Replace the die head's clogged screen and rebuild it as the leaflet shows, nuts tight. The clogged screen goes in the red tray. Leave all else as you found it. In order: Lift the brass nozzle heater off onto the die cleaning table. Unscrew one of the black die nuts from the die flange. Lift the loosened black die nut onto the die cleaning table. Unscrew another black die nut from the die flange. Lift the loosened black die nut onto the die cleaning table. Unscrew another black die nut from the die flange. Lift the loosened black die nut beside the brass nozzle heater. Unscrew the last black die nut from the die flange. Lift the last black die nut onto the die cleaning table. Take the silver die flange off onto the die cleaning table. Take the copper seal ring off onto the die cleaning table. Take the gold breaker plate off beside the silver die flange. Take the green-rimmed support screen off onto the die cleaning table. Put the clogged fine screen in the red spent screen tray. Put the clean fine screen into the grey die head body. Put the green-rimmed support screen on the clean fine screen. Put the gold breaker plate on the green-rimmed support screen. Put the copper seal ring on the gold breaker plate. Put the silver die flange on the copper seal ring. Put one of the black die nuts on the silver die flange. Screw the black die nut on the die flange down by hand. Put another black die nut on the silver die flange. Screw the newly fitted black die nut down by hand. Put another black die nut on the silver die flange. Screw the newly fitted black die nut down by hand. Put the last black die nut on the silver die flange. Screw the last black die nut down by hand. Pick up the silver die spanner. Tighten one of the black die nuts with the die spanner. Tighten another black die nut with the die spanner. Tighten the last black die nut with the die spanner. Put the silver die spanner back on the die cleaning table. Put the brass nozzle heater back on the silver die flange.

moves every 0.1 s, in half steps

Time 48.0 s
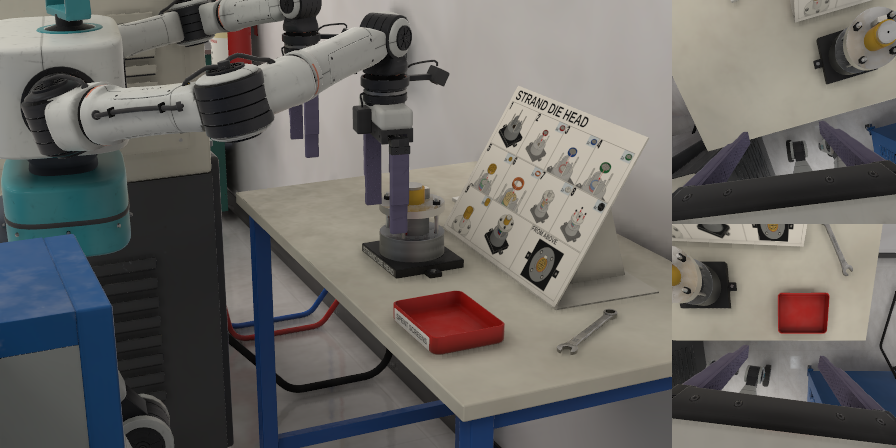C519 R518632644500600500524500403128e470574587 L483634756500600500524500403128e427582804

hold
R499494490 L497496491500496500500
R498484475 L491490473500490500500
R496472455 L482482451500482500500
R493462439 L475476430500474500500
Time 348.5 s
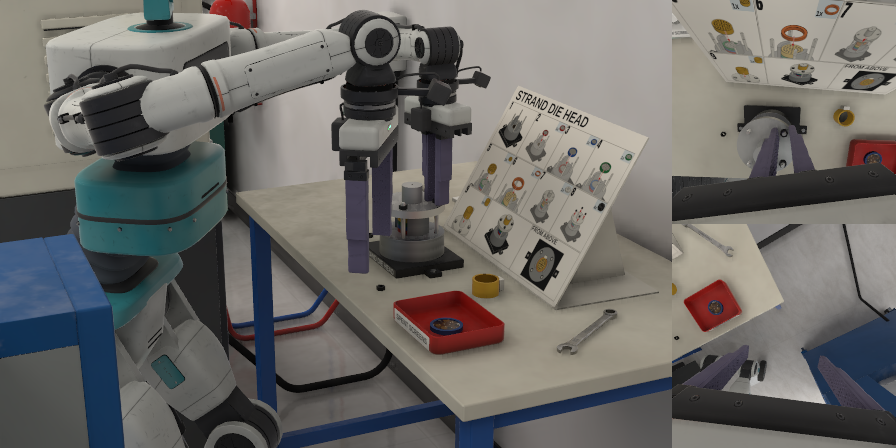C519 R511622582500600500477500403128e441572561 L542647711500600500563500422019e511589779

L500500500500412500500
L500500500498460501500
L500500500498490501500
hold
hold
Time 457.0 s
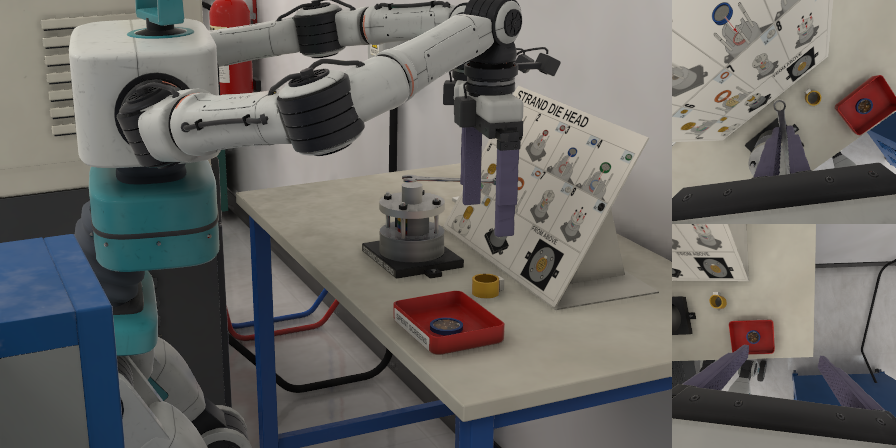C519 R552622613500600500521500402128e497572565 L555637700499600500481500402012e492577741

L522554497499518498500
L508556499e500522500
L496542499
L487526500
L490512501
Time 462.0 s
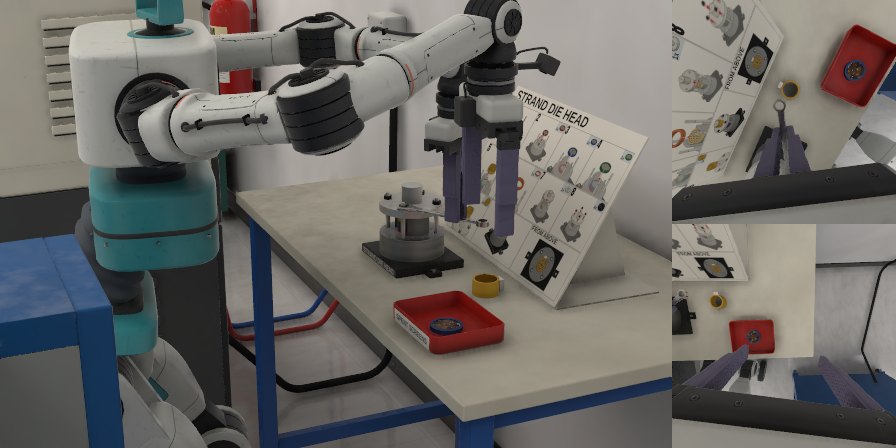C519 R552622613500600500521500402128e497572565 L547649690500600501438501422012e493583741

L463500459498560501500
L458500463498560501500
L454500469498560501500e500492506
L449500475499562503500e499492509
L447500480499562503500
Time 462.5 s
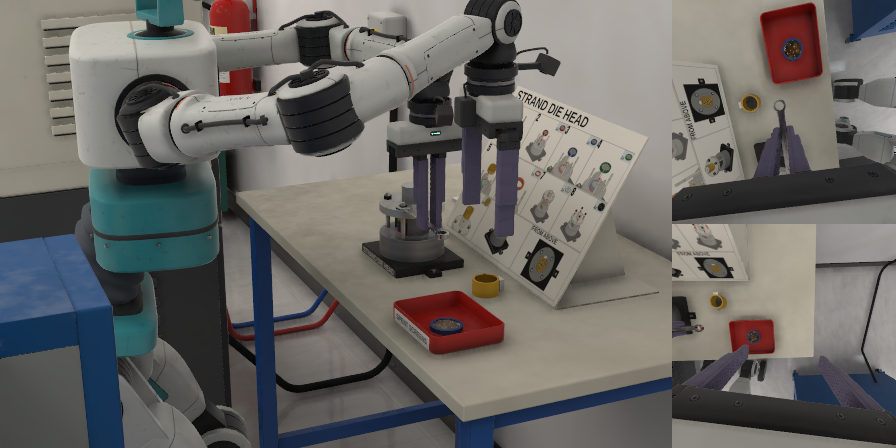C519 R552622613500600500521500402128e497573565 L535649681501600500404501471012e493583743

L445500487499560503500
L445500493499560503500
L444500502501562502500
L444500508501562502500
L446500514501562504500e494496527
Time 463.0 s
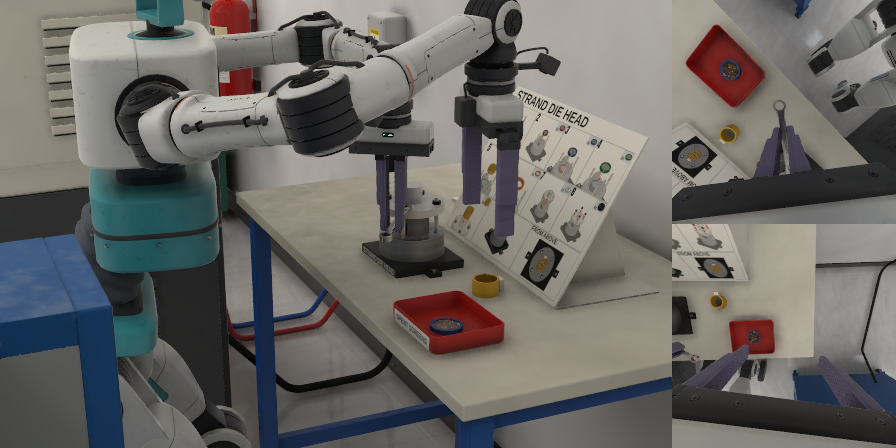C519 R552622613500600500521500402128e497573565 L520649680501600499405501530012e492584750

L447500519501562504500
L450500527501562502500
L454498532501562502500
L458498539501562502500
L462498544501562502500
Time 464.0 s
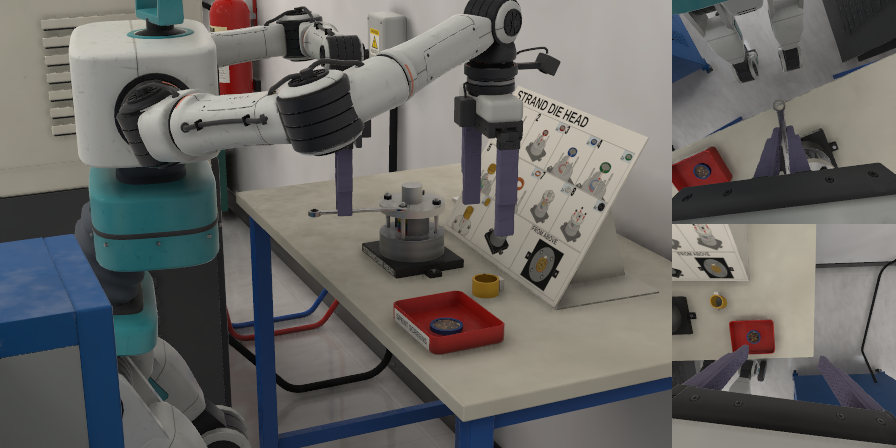C519 R552622613500600500521500402128e497573565 L502649702499600499493501600012e482585774

L499500540502542499500
L502500525502524499500
hold
hold
hold
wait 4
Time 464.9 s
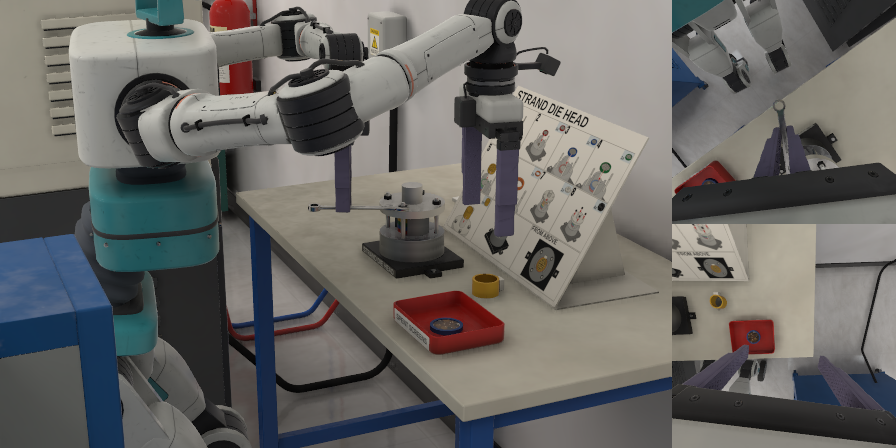C519 R552622613500600500521500402128e497573565 L501649706499600499508501600012e479586778

L505500522502522499500
L506500538502540499500
L507500527500528500500
L504500511
hold
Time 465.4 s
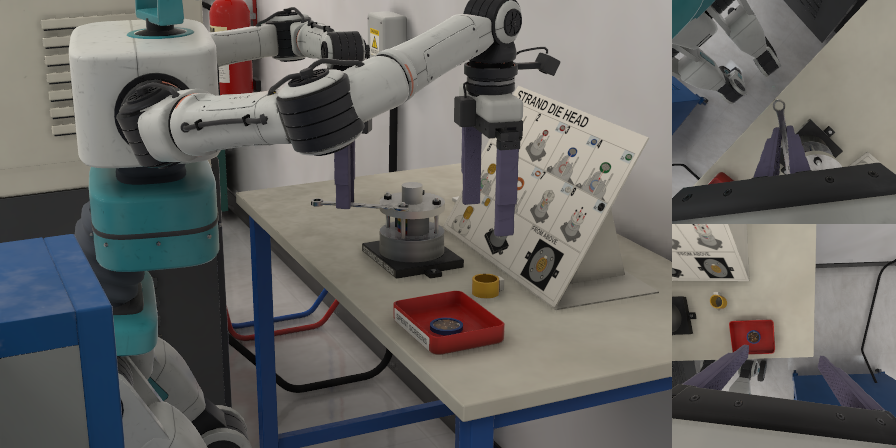C519 R552622613500600500521500402128e497573565 L502649711499600499527502596012e477587782

hold
L509500522502522499500
L514500535502540499500
L511500528502528499500
hold
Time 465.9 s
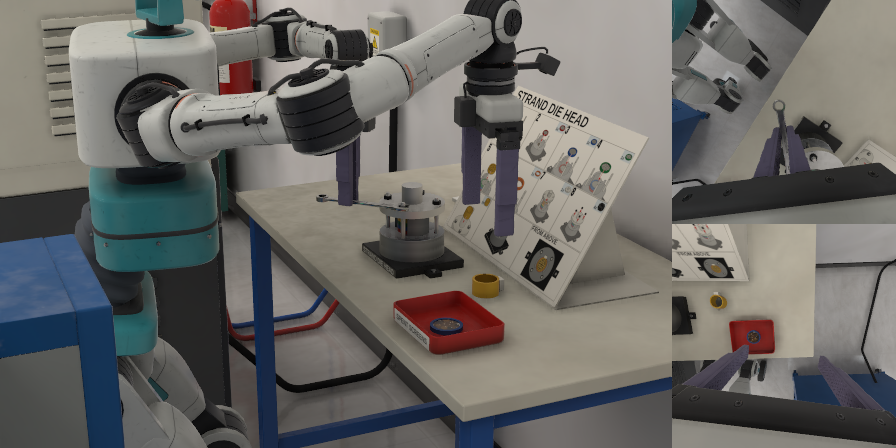C519 R552622613500600500521500402128e497573565 L504649715499600498544502590012e474587785

hold
hold
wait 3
L513498519502522499500e492492509
L521498533502540499500e489494512
L517498526502528499500e492500509
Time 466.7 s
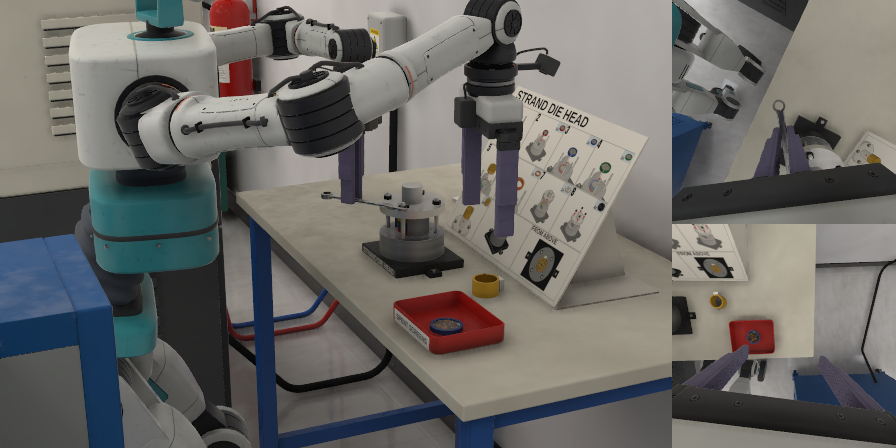C519 R552622613500600500521500402128e497573565 L505649719499600499557502582012e473587786

Le497494503
hold
L506498504502502499500
hold
hold
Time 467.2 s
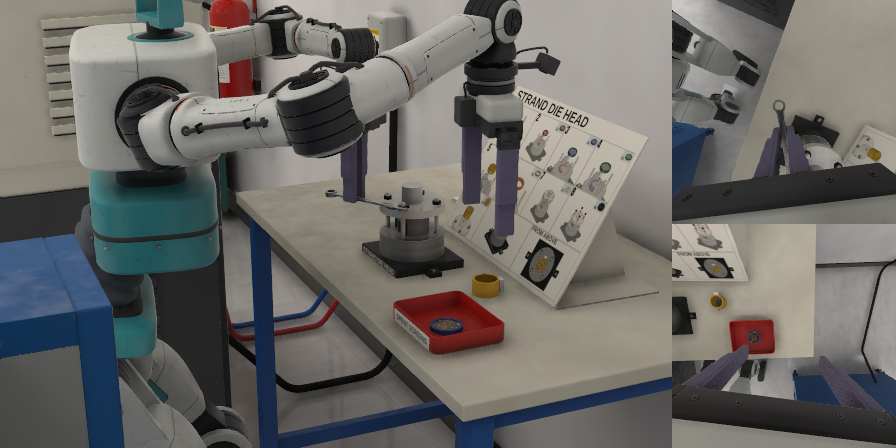C519 R552622613500600500521500402128e497573565 L506649719499600499561501580012e472586787

L516500518502522499500
L526500529502538499500
L522498522501528497500
L512498511501510497500
hold
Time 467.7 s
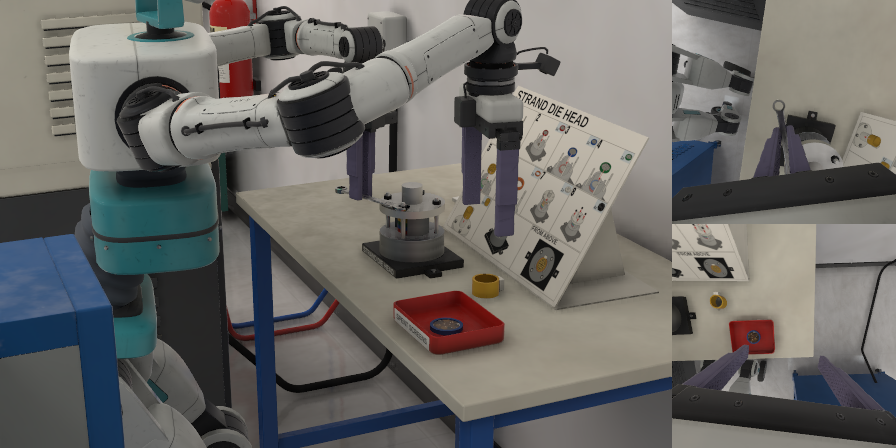C519 R551622613500600500521500402128e497573565 L509649723498600499574502567012e471587788

hold
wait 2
Re499492498 L511498507501508497500
L514498510501512497500
hold
hold
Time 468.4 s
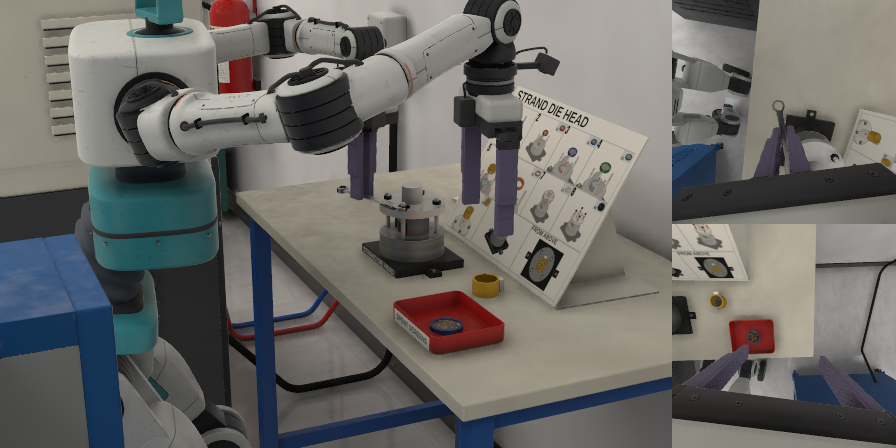C519 R551622613500600500521500402128e497572565 L509649723498600499577502564013e471586788

hold
hold
L516498511503512497500e504518499
Re500498500 Le501524497
L517498513503506497500
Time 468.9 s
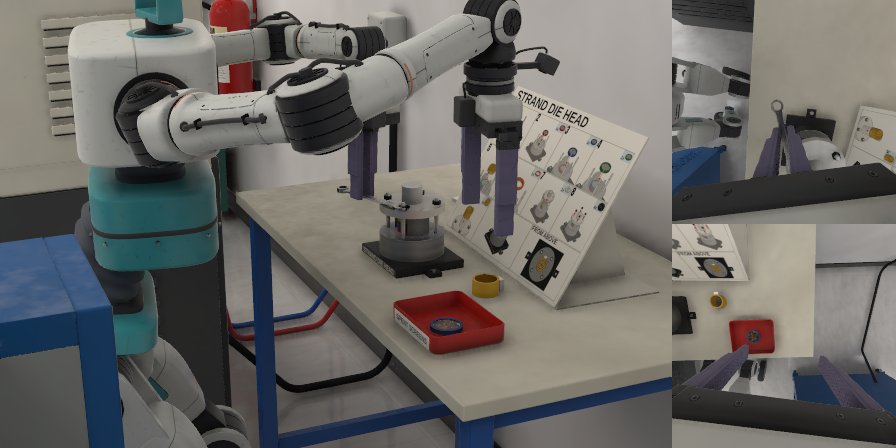C519 R551622613500600500521500402128e497572565 L510649723498600498580503560014e471590788

hold
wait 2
L520498515504500494500
L523498518504496494500
hold
hold
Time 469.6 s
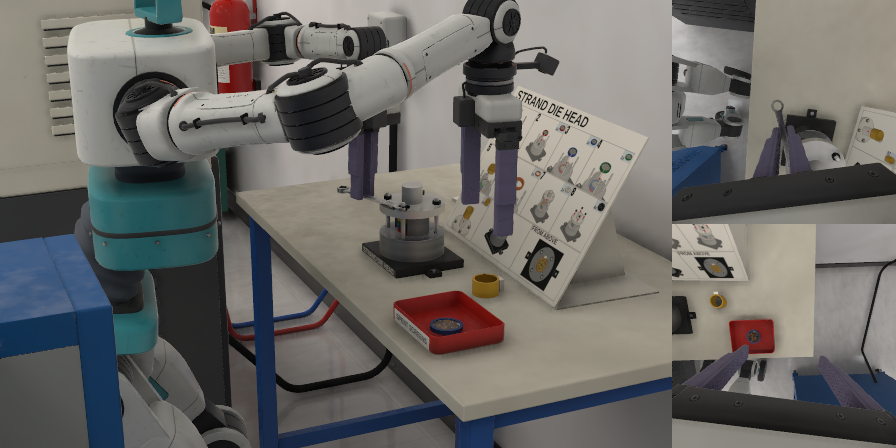C519 R551622613500600500521500402128e497572564 L510649723497600498579504561014e471590788

L508498506504486494500
L496498495504476494500
L496498493503482497500
L497498497
L495498504
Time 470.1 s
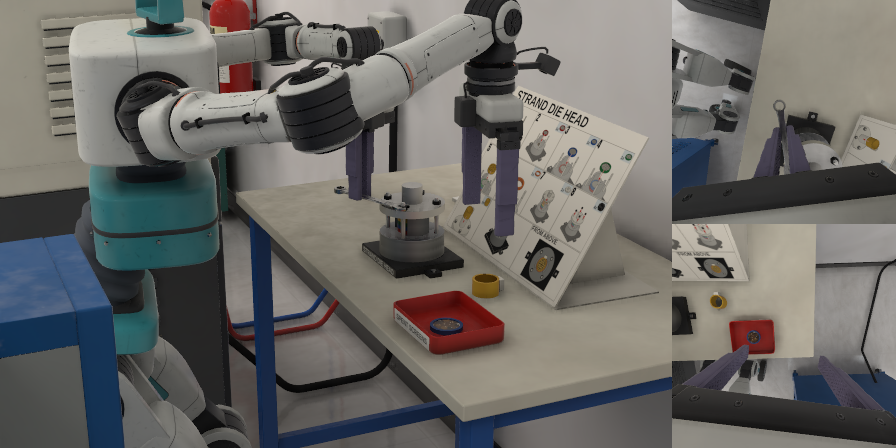C519 R552622613500600500521500402128e497572565 L509649723499600500571501570012e472590788

L492500507
L493500504
hold
hold
hold
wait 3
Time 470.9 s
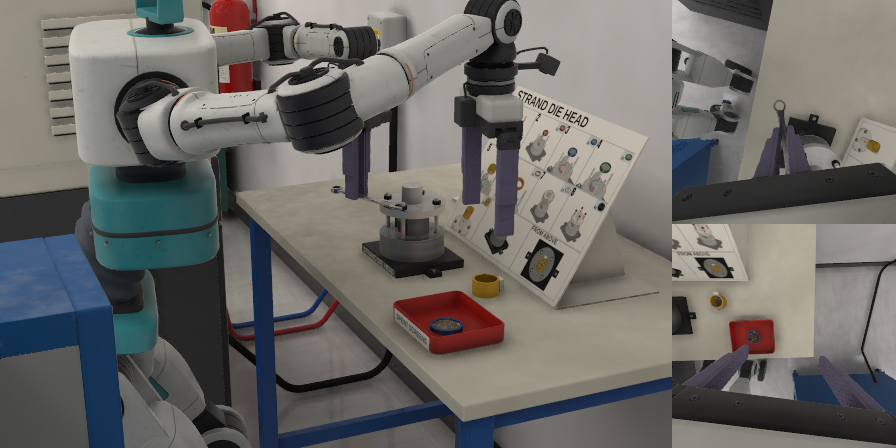C519 R552622613500600500521500402128e497572565 L507649723499600500571501570012e471590789

L491494505
L482486510
L488466508
L497452503500496500500
L500458500502476499500
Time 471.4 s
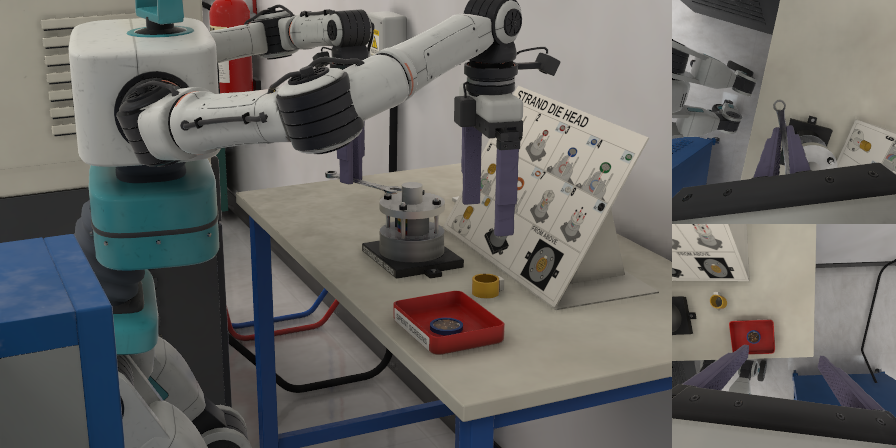C519 R552622613500600500521500402128e497572565 L505641725500600500568500573012e469587790

L500470500502452499500
L501476502501424502500
L504480505500402500500e495478504
L505484509500394500500
L506486511500392500500
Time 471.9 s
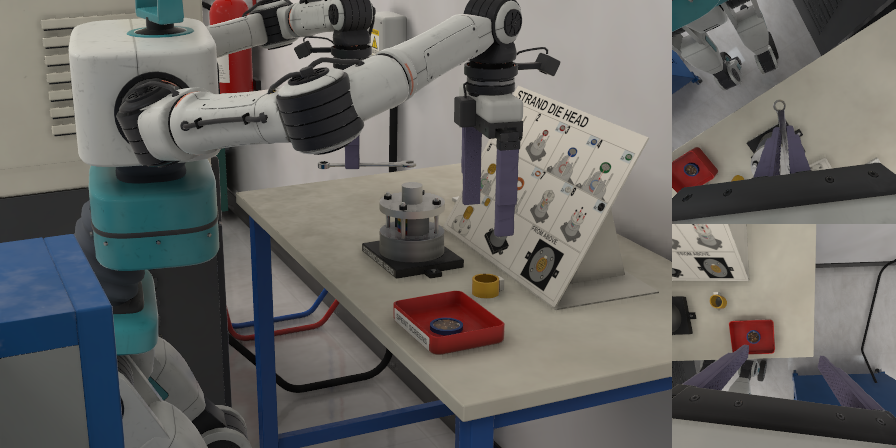C519 R551622613500600500521500402128e497572565 L506635726499600500491500600012e469582790

L507490515500392500500
L508494518502392499500e490486508
L509496520502390499500e490488508
L511498522500390500500e490494508
L512500523500392500500e487492511
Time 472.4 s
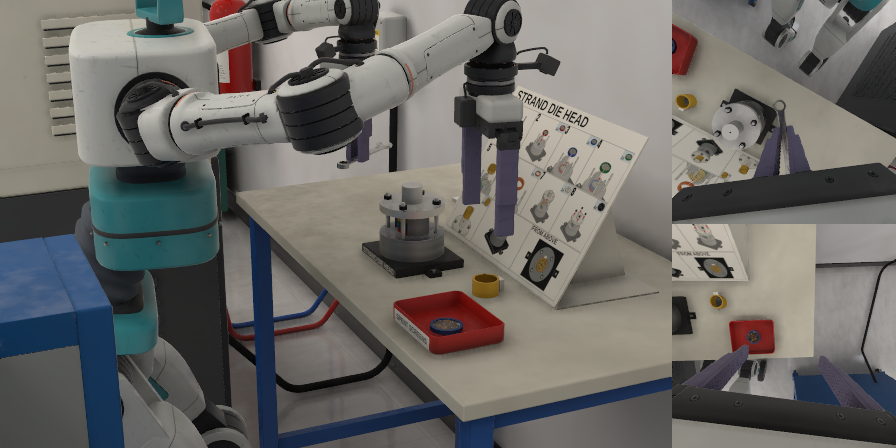C519 R552622613500600500521500402128e497572565 L508634732499600500409500542012e466580792

L512500523502392499500e490492508
L511500522502392499500e490494508
L513500521500392500500e490494508
L511498522500390500500e490494508
L512500523502390499500e490494508
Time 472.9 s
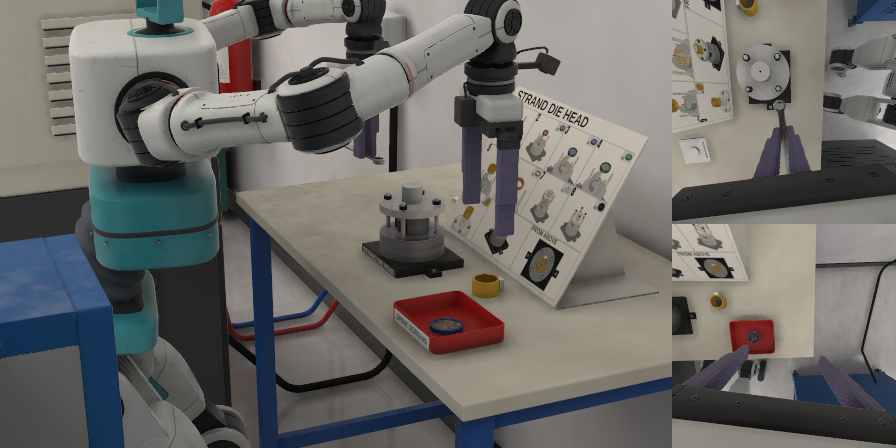C519 R552622613500600500521500402128e497572565 L511634738500600500418500443012e463578794

L512500523502392499500e493494504
L511500522500392500500e493496504
L511498522500392500500e493496504
L512498523500392500500e491492505
L512500523500390500500e491492505
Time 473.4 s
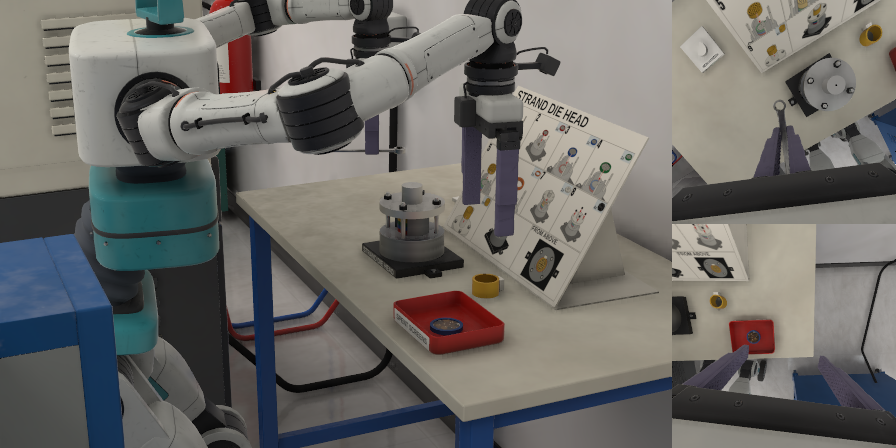C519 R552622613500600500521500402128e497572565 L515634744500600500508500400012e461576796

L511500522500390500500e493494504
L511500522500392500500e493496504
L511502520500392500500e493496504
L508506516500392500500e496496501
L507510515500392500500e496496501
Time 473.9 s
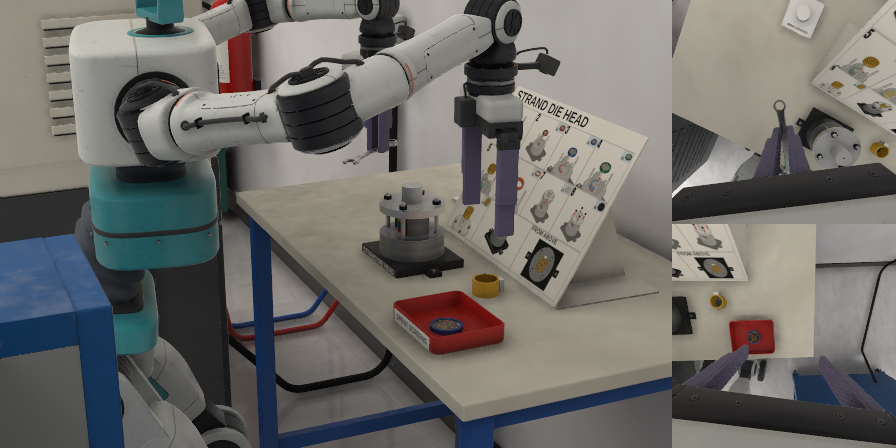C519 R551622613500600500521500402128e497572565 L517635750500600500590500457012e460575797

L506512513500390500500e495502504
L505514509500392500500e495500504
L502518506500398500500e495500504
L501520502499412498500e497504503
L500534500500446500500e501510502
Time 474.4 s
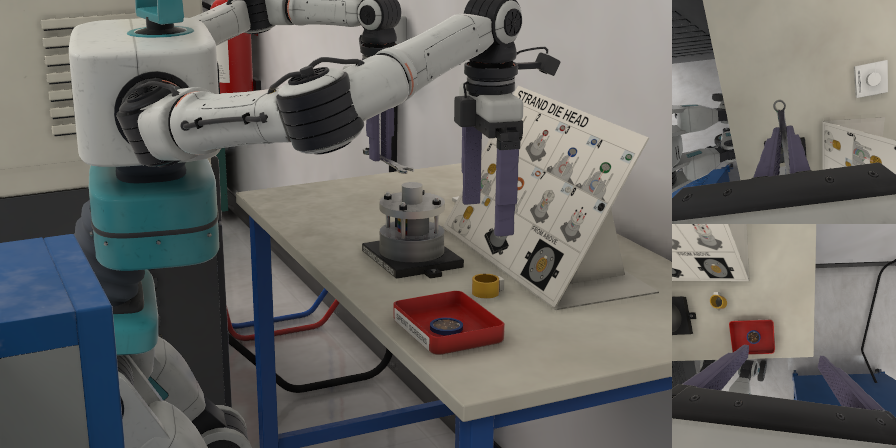C519 R552622613500600500521500402128e497572565 L518640751500600500589500546012e459575797

L502546499
L504542494500498500500
L510528491
L506512494
L503504497
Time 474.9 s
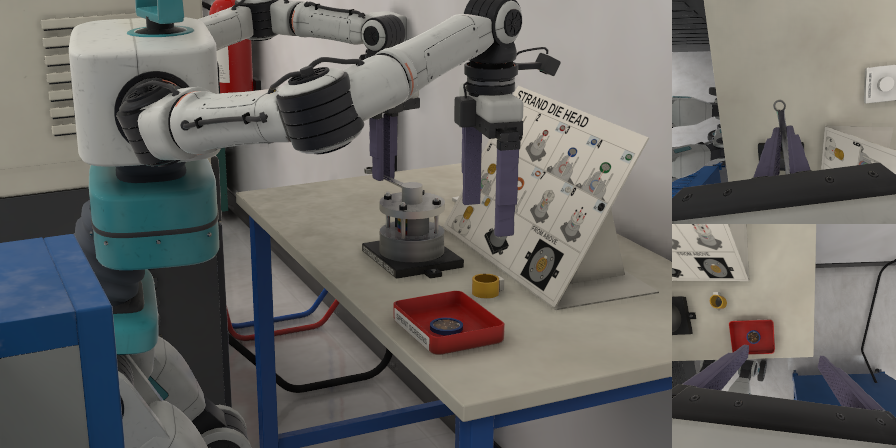C519 R552622613500600500521500402128e497572565 L520648750500600500587500549012e461578796

hold
hold
L500498500
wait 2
L500500500
L502502499500498500500
L507502496
L508500493
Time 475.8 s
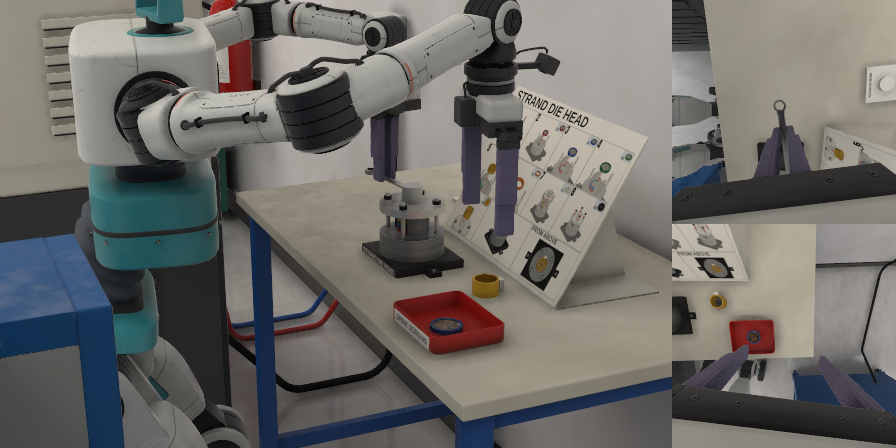C519 R551622613500600500521500402128e497572565 L520648750499600500587500549012e461579796

L508500493
L503500497
hold
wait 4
L506500494
L514500491500504500500
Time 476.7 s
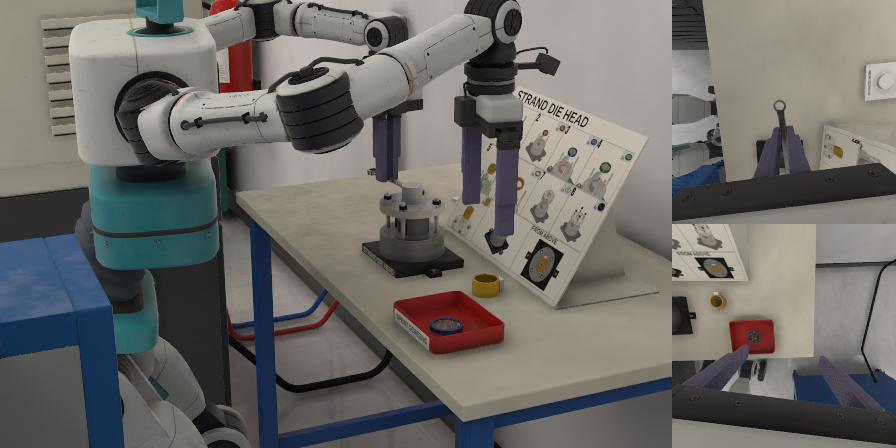C519 R551622613500600500521500402128e497572565 L522648748500600500587500550012e463579795

L520500498500516500500
L526500508499528498500
L533500512499540498500
L544498513501550497500
L549498509501554497500
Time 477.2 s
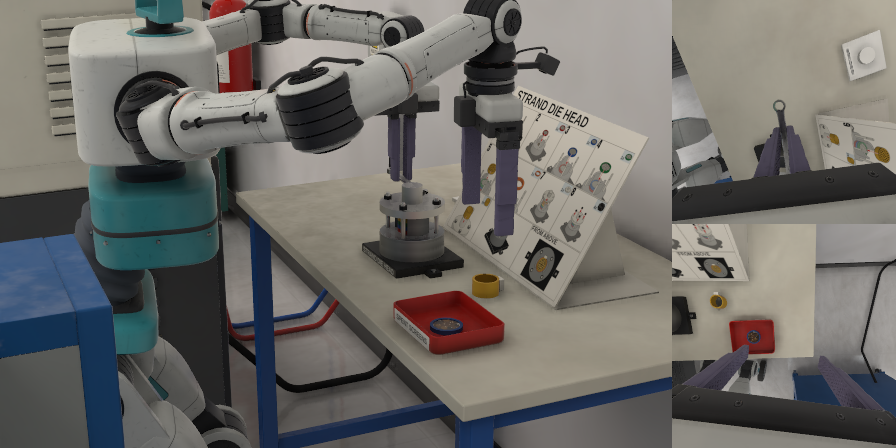C519 R551622613500600500521500402128e497572565 L529649750499600499598501522012e467580792

L550498505501554497500e525496475
L551498500501554496500
L551498496501554496500
L549498490501554496500
L548498486501552496500
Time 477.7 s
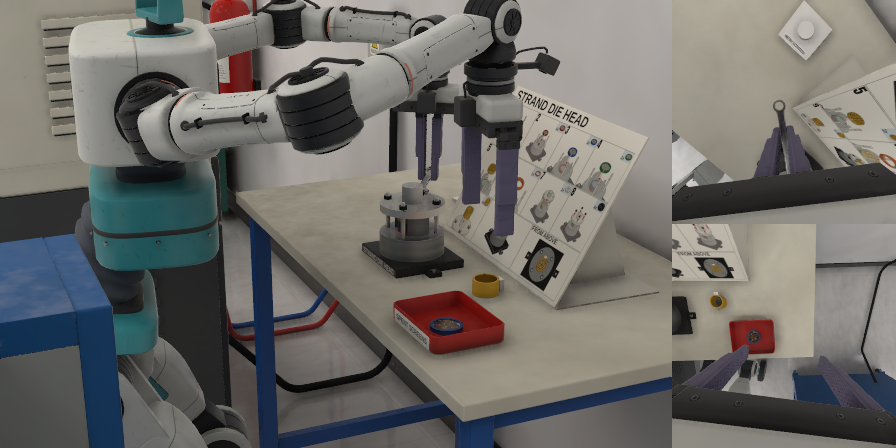C519 R551622613500600500521500402128e497572565 L542649750499600500596501472012e475581783

L543498484501546496500
L535498484499538496500
L522498489499522496500
hold
hold
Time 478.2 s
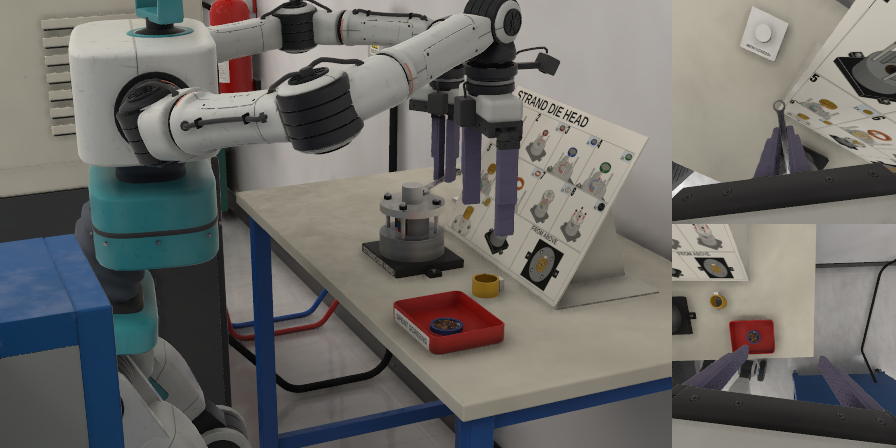C519 R551622613500600500521500402128e497572565 L548649748499600500585501448012e480582778

L500498500499494498500
L493498504499488498500
L495498510499488498500
L500500513
L503500509
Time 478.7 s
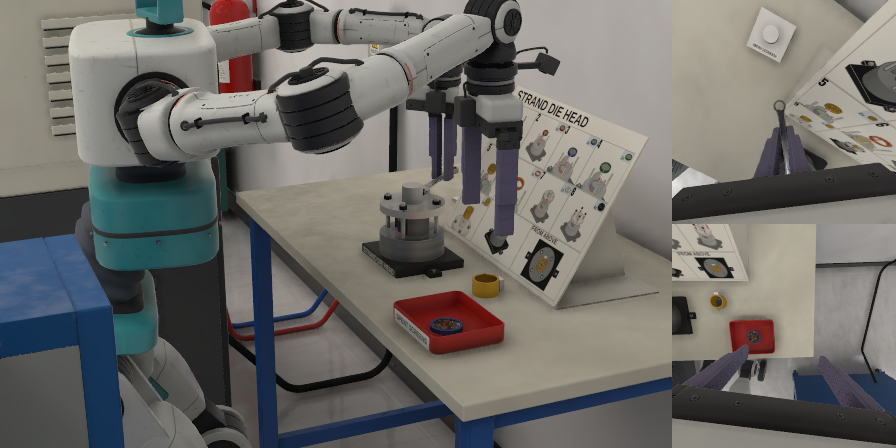C519 R551622613500600500521500402128e497572565 L547648750500600500588500453012e478582780

L501500504
hold
hold
hold
L502498512500498500500
L499496523500494500500e496488506
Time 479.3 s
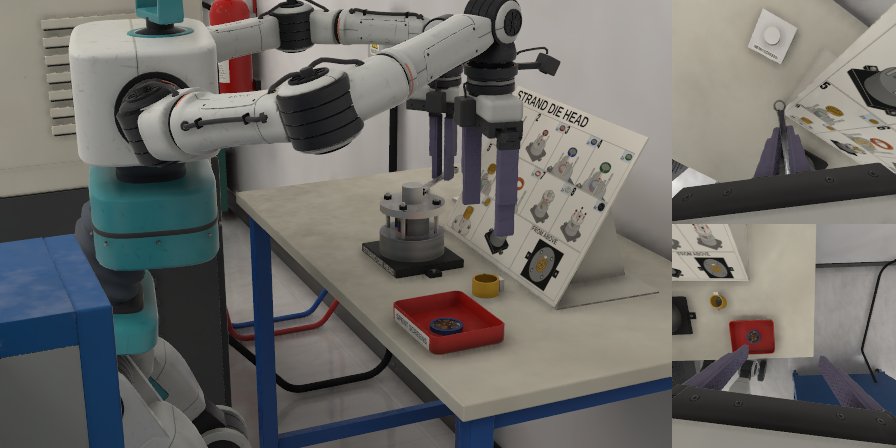C519 R552622613500600500521500402128e497572565 L547648751500600500589500454012e478582780

L483494525500478500500e483486520
L460494519500458500500
L434494511500438500500
L415494505501422502500
L410494494499414503500
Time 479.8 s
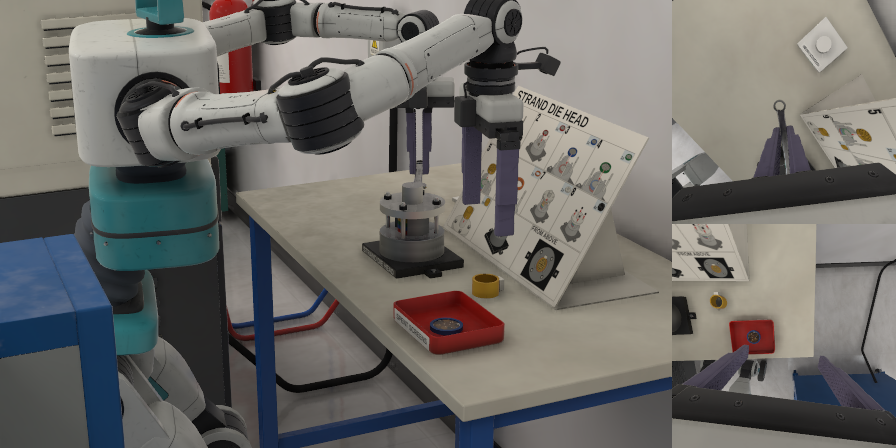C519 R552622613500600500521500402128e497572565 L534647755501600501600499499012e468579791

L414496482499416503500
L431498476499430503500e468492523
L450500476499448503500e479488513
L475506481499470503500e493496504
L496510487498488501500
